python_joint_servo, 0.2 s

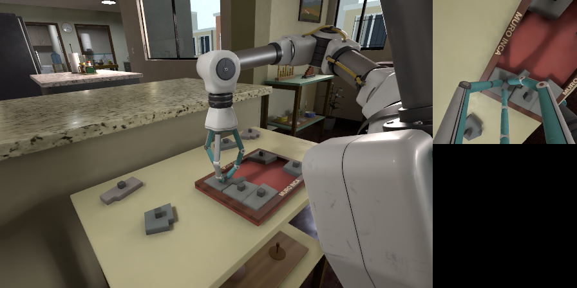R joints 137 33 -103 113 -71 83 68, 502 -39 779, 0 0 -100, -99 -14 0, 15, tips 0 -12 198, 13 7 199, -13 7 199. Torso joints 93. Base. Camera 82 280 1104, 75 -53 -39, -59 -80 -4
arm.servo_j([2.395, 0.583, -1.806, 1.972, -1.246, 1.448, 1.181])
arm.gripper.move(0.015)
arm.move_thumb(0.000, -0.012, 0.198)
arm.move_index(0.013, 0.007, 0.199)
arm.move_middle(-0.013, 0.007, 0.199)
torso.move(0.093)
base.move(0.000, 0.000, 0.000)

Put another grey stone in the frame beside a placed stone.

arm.servo_j([2.397, 0.584, -1.805, 1.972, -1.244, 1.450, 1.181])
arm.gripper.move(0.000)
arm.move_thumb(0.000, -0.009, 0.197)
arm.move_index(0.008, 0.005, 0.198)
arm.move_middle(-0.008, 0.005, 0.198)
